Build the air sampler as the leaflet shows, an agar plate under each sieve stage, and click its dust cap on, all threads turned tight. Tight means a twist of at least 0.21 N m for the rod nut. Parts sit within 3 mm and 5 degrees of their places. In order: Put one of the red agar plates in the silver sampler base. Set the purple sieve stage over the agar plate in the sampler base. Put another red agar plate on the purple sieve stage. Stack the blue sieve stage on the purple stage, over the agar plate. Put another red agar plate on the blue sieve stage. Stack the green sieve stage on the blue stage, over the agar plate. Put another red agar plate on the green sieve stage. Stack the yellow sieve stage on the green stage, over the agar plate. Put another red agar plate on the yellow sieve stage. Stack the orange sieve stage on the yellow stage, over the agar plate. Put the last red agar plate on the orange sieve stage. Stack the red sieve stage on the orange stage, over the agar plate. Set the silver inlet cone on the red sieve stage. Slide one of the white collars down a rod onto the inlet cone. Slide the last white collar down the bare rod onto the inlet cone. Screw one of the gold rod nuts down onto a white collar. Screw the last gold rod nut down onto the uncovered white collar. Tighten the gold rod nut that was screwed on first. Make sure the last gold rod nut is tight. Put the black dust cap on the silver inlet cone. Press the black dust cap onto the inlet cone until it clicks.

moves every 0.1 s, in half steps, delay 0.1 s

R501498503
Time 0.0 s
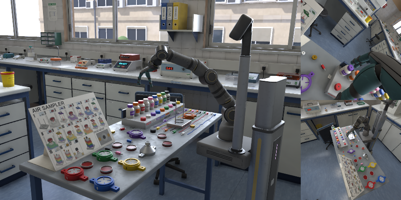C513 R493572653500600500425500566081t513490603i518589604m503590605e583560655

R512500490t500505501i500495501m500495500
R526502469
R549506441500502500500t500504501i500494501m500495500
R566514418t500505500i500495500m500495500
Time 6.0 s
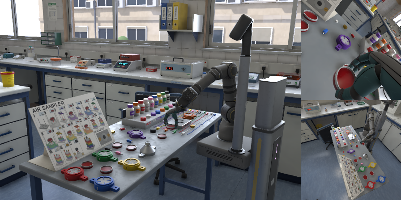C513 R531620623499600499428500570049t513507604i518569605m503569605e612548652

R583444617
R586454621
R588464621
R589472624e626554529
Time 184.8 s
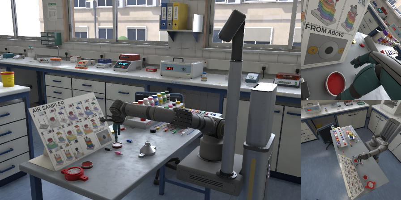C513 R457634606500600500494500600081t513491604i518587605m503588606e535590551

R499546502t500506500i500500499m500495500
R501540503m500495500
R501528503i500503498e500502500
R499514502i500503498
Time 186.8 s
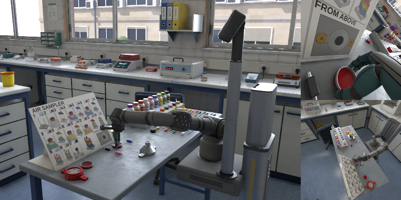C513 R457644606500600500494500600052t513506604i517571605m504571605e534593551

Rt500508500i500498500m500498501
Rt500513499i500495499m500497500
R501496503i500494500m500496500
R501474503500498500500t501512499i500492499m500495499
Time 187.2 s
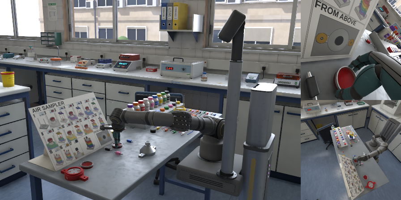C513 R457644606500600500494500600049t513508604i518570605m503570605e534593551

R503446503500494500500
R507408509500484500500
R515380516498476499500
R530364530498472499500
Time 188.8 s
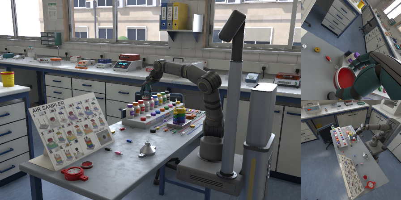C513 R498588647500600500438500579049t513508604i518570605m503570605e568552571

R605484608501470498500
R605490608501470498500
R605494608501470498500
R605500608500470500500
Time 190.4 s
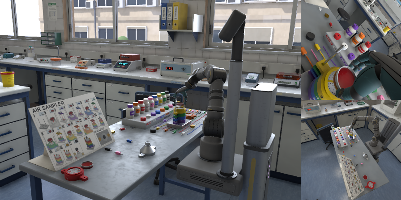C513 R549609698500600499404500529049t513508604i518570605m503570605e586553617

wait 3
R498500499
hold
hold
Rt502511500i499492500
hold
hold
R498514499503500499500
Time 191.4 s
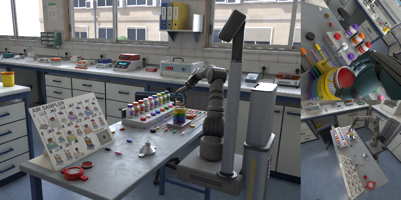C513 R549609698500600499404500529049t514508605i517570605m503569605e586553617

R498528499t500512499
R500530500
R500522500
R499514502502500501500
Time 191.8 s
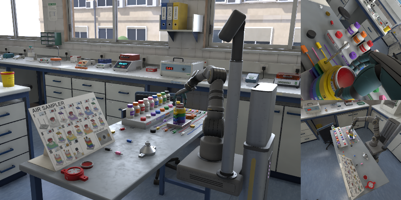C513 R549613698500600501404500529049t514508605i517570605m503569605e586553617

R498510499
R500506500
hold
R499500502t499512499m501495500
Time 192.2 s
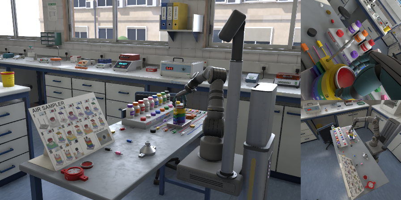C513 R549615698500600501404500529049t514508605i517570605m503569605e586553617

hold
hold
R498502499t500506500i500496500m500498500
Rt501500500i499500500m499500500
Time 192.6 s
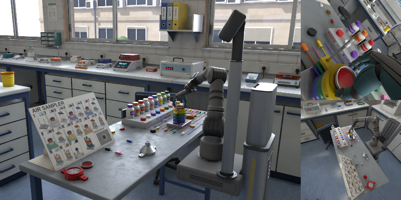C513 R549615698500600501404500529049t513508605i517570605m504570605e586553617

Rt501499500i500501500m500501500
Rt501499500i500502500m500502500
R499500502t500498500i500502500m500503500
R499498502t500498500i500503500m500504500
R499494502t500492500i500508500m500511500
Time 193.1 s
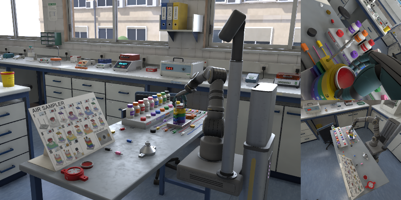C513 R549615698500600501404500529053t514506605i517572605m503571605e586553617

R499486502t499487500i500513500m500515500
R501472503500504500500t499486498i500513499m500515500
R505458510500508500500i500509499m500509500
R522452544500520500500
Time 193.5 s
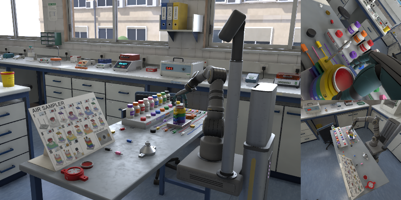C513 R549613698500600501404500529079t513494604i517586605m503586605e586553617

R542456583498532499500
R559478613498542499500
R567502626500546500500
R566530628500546500500
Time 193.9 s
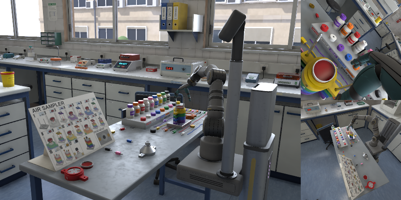C513 R555605710500600500411500545081t513489603i517588605m503590605e587556623

R564554623500546500500
R555586605500544500500
R544606584502544501500
R527610554503540499500
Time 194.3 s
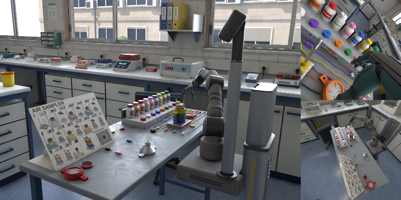C513 R567614732500600499427501568081t513489603i517588605m503590605e589568638

R515598529503532499500
R505564510501520498500
hold
hold
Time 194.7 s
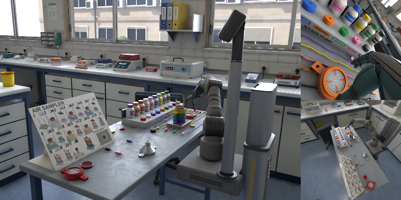C513 R571631739500600500443500582081t513489603i517588605m503590605e588572642

hold
hold
R496516501502496501500
R493532502502494501500
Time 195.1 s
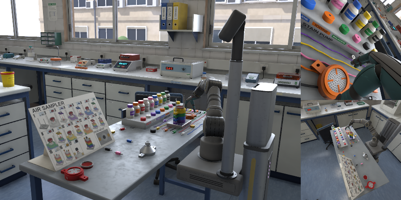C513 R571633739500600500443500582081t513489603i517588605m503590605e588572642

R493544502
R495546502
R497538501
R500528500
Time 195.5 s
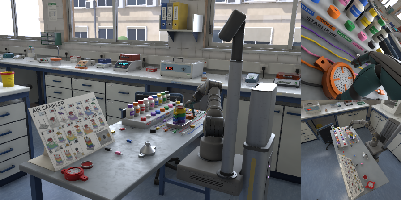C513 R570641740500600500442500581081t513489603i517588605m503590605e589575644

R500514500
hold
hold
Ri501501500
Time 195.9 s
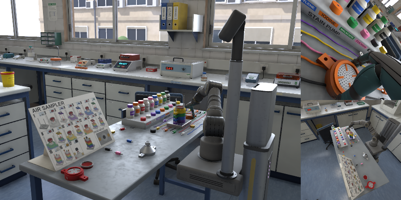C513 R570643740500600500442500581081t513489603i517589604m503590605e589575645

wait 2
Rt500509502i500497501m500496500
Rt500510502i500496501m500495500
Rt500509501i500494501
Rt500501500i500499500m500495500
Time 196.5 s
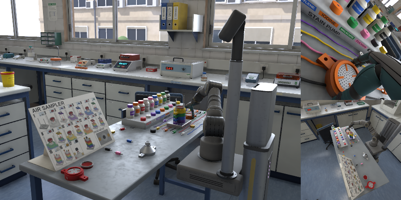C513 R570643740500600500442500581078t513496604i518587605m503586605e589575645

hold
Rm500500499
Rt500507501i499495501m500501500
Rt500512502i499492502m500499501
Rt500513502i500492502m500497501
Rt500511501i500492502
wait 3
R498496499t500516501i499488502m500495500
R498492499t501519501i499486502m500494500
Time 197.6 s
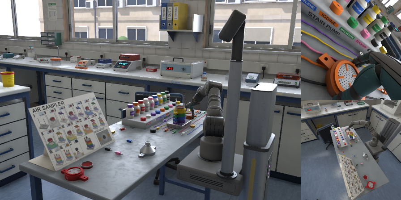C513 R570643740500600501442500581075t513497604i518585605m503584606e589575644

R500488500t501520501
R500484500
R500486500
R498488499
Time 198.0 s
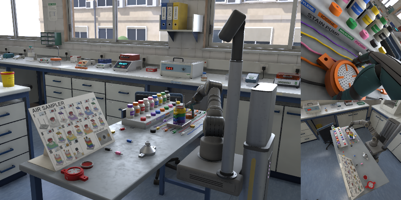C513 R570641740500600500442500581074t513497605i518584605m503583606e589575644

R500492500
R500494500
hold
hold
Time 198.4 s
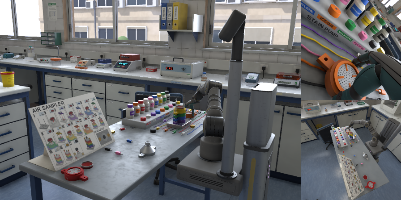C513 R570640740500600500442500581073t513497605i518584605m503583606e589575644

R498476499500498500500
R498450499500494500500
R498414499500490500500
R500388500500486500500
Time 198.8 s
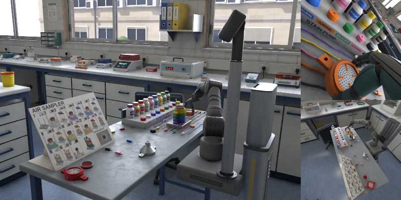C513 R570632740500600500439500579073t513497605i518584605m503583606e589573643

R498370499500484500500
R497364497500482500500
R487366483498482499500
R477372464498480499500
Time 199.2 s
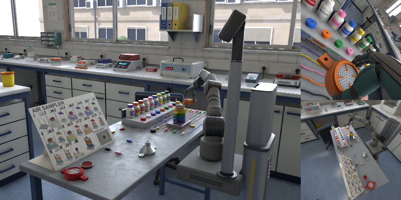C513 R570608739500600500431500572073t513497605i518584605m503583606e587576645

R460388439500480500500
R447408417500480500500
R432434399499480502500
R427454391499482502500
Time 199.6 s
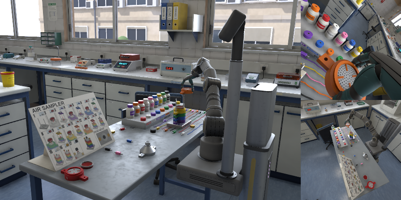C513 R563592728500600500423500564073t513497605i518584605m503583606e586570641

R425474385500482500500
R426488388500482500500
R438508407498482499500
R456524433498486499500
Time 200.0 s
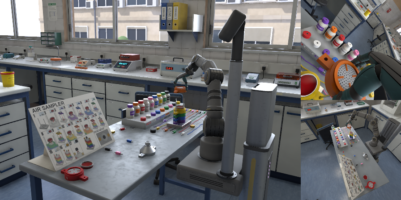C513 R549588708500600501417499555073t513497605i518584605m503583606e583555621

R475522463
hold
R497502497
hold
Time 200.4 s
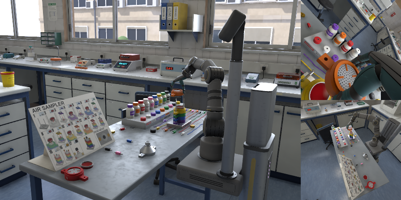C513 R545591701500600500414500551073t513497605i518584605m503583606e582551614

hold
R510500495497498501500
R519500490
R524504487
R519506488497500501500
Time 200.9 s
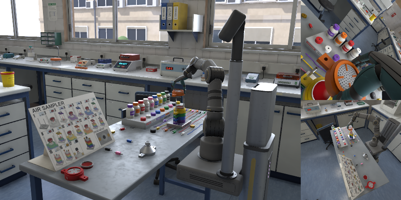C513 R547591700500600499414500550073t513497605i518584605m503583606e582551613

R513508492
R508508496
R504508499
R502510501
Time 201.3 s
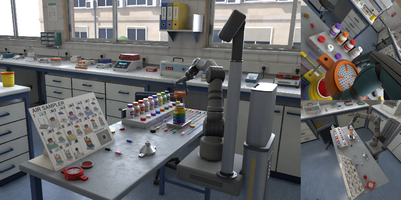C513 R549593699499600498414500550073t513497605i518584605m503583606e583550611

R500514500
R500514500
R500510500
hold
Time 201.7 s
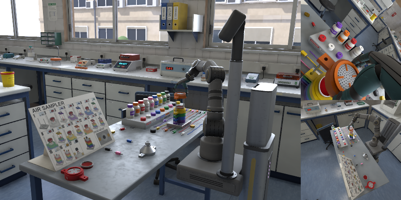C513 R550595699499600498414500550073t513497605i518584605m503583606e583550611

hold
hold
R497512501
R497528501
R498546499
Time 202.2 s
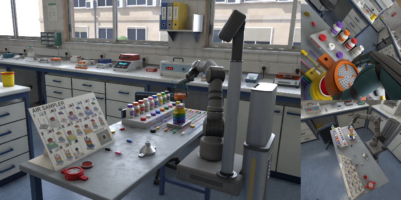C513 R550596699499600498414500551073t513497605i518584605m503583606e583550611

R500556500
R500562500
R500560500
R500548500
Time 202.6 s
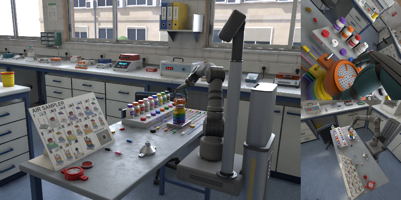C513 R550606699499600498414500550073t513497605i518584605m503583606e583551612

R500534500t500520501i500487502m501495500
R499522502
R498514499
hold
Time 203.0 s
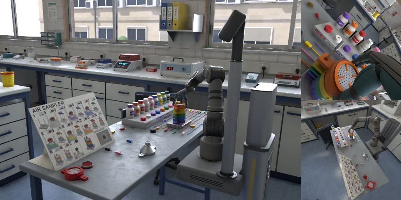C513 R550613699499600498414500551073t512498605i518584605m503583606e583551613

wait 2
Rt500515501i499490502m500496500
R499498502t500505501i500497501m500499500
Rt500499500i500501500m500501500
R498494499t500499500m500501500
R496476494t500499500i500501500m500502500
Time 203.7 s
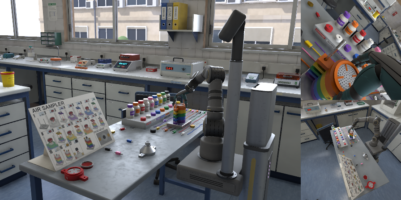C513 R550614699499600498414500551076t512496604i519586605m503584605e583551613

R487458483t500498500i500501500m500503500
R462450452t500495499i500503499m500504500
R434456419
R415470395t501497499i499501499m500502500
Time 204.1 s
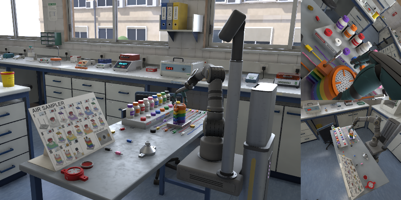C513 R547608695499600498414500551081t512493604i519588605m503587605e582550609

R407482386
R406490383e476496402
R405496381t500499500
R407500381
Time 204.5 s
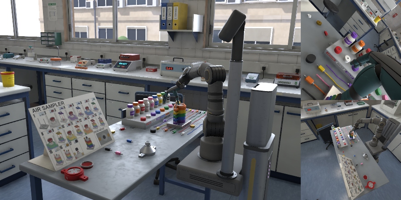C513 R529603673499600499414500551081t513490603i518586605m503589605e577548587

R407502381500498500500
R406500383
R406502383e495520432
R406502383e493522438
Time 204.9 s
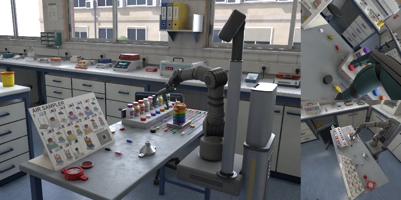C513 R512604651500600499413500550081t513489603i518586605m503589605e575550572

R406504383e492522446
R406506383e491520454
R406506383e487520459
R406508383e479520463
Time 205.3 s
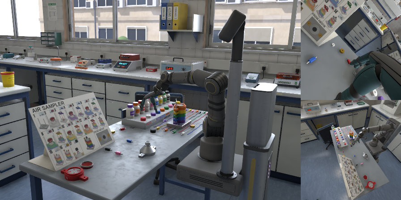C513 R494605630500600499413500550081t513489603i518586605m503589605e573554563

R406508383e472522464
R406510383e466526464
R406512383500500500500e460532464
R407514386e453538464
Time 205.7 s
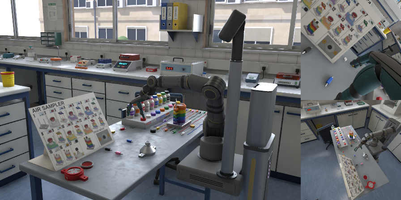C513 R479606611500600499413500550081t513489603i518586605m503589605e569558558

R407516386e446544466
R407518386e442550466
R408522384
R407526386
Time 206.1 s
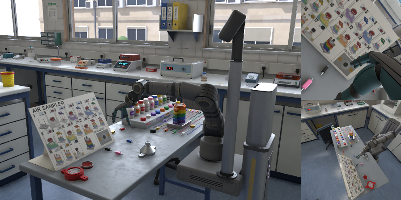C513 R462609589500600500414500550081t513489603i518586605m503589605e560566551

R407530386499498502500
R409534388
R412542391
R416558397
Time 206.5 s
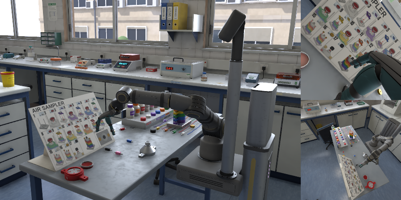C513 R445614568500600500413500550081t513489603i518586605m503589605e547577548

R423572406
R442582430
R463578455
R482552479
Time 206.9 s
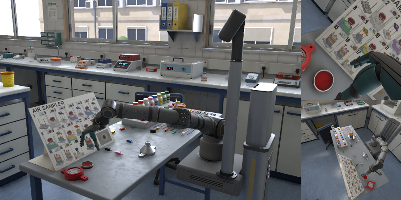C513 R431627551500600500413500550081t513489603i518586605m503589605e532592553

hold
hold
R499498502500500500500
hold
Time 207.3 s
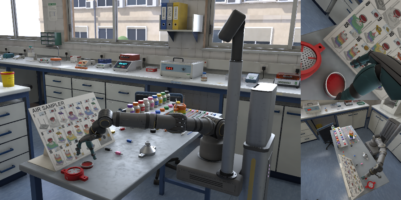C513 R429634548500600500413500550081t513489603i518586605m503589605e530596554

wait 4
R501498503
hold
hold
R504514501t500503501i500499500m500498500
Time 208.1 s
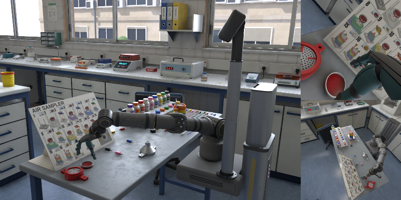C513 R429634548500600500413500550081t513489603i518586605m503589605e529596554

R505530498t500505501i500497500m500496500
R505544498i500498500m500495500
R503546499t500505501i500501499m500495500
R502536501t500505500m500495500
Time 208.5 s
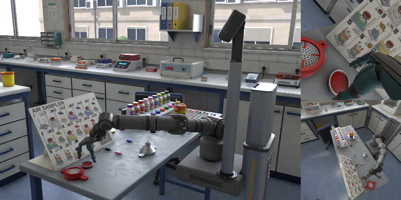C513 R430638547500600500413500550076t513494604i517580607m503586605e531598552

R501526503i500503498m500496500
R501514503t500501500i500506498m500499500
Rt500507501i500501500m500498500
Rt499500500i501503498m500499500
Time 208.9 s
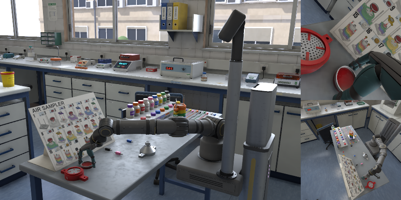C513 R430644547500600500413500550069t513498605i517579607m503581605e531600551

Rt500499500i501502499
Ri500503499
Rt500501500m500497500
Rt500503500m500495500
Rm500495500
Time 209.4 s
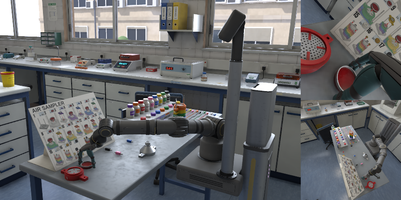C513 R430644547500600500413500550066t513500605i517579607m503578605e531600551

Rt500503500i500508498m500495500
Rt500503500m500495500
Rm500495500
Rt500503500m500495500
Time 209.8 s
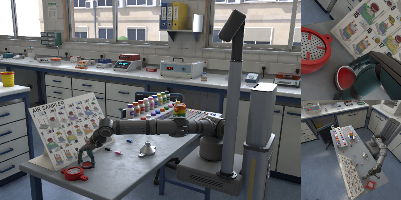C513 R430644547500600500413500550063t513503605i517586605m504572605e531600551

Rm500495500
Rt500503500m500495500
Rt500501500i500499501m500499500
Rt500505500i500496501m500499499
Rt500510500i500494502m500498499
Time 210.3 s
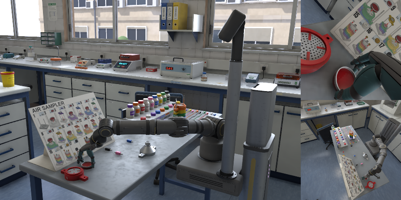C513 R430644547500600500413500550060t513505605i517586605m504568606e531600551

R501494503i500494502m500496499
R501474503t500509499i500495501m500494499
R504446506500502500500t500507499m500493499
R511410517500504500500i500499500
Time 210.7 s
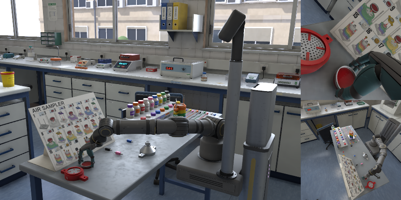C513 R430642547500600500413500550053t513508605i517577607m503570605e531598551

R521384529500508500500t499508500i500501500m500492499
R534374546500510500500
R548378562500510500500
R561390577500510500500
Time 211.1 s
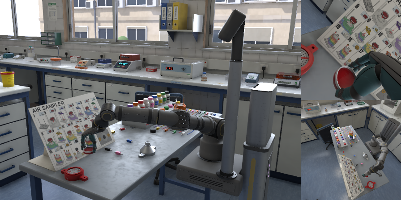C513 R433624552500600500415500553052t513508605i517576608m503569605e533591552

R570404589500510500500
R577418600501510498500
R581430606501510498500
R584440609501510498500
